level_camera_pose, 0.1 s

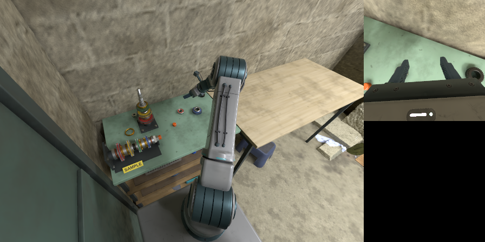R 44 643 797, -58 71 41, 58 1 81, 69. Camera 747, 0 75 66, 100 0 0
R511661449442571541558501581069

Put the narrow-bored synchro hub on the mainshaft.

R521665458448570548568500573069
